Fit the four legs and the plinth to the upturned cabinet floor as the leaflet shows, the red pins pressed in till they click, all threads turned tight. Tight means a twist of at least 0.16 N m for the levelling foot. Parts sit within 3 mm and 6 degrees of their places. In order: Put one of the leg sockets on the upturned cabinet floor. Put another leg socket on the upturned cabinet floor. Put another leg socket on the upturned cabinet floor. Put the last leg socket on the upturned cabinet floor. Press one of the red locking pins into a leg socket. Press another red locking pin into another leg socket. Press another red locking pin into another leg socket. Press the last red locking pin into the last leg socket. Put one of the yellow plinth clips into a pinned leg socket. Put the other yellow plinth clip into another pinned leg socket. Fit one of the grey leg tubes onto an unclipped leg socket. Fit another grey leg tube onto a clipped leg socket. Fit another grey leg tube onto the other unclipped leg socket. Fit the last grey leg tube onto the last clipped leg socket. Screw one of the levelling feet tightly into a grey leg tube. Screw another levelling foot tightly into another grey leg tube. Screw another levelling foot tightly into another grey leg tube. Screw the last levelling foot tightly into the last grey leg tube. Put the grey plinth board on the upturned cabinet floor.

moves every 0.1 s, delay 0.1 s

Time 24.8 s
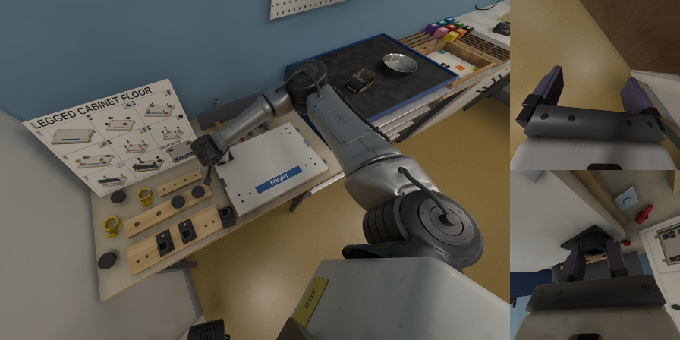C562 R462646344501588548400500502039e531575351 L457772149498584446408518533094e466656199 E449562

R500500500
hold
R499497499
R498491496499500501500
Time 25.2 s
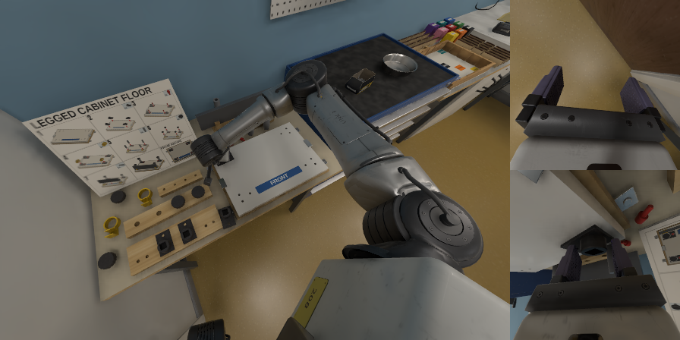C562 R462646344501588548400500502051e531575351 L457772149498584446408518533094e466656199 E449562

R495484488498500501500
R488482473495500500500
R480486457492499500500
R474493444490500500500
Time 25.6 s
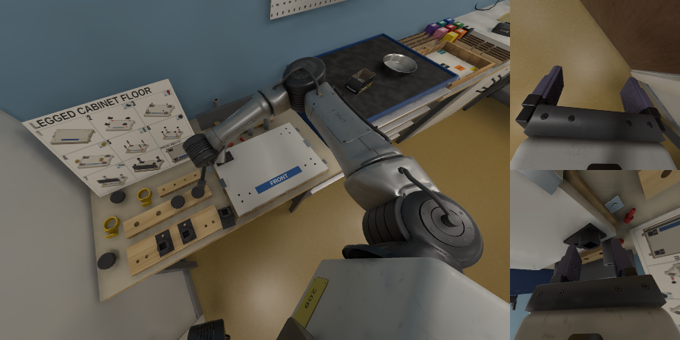C562 R458640336501590543400500502051e528573351 L457772149498584446408519533094e466656199 E449562

R471498437489500500500
R471500435489500500500
R471500435489500500500
R471500435489500500500
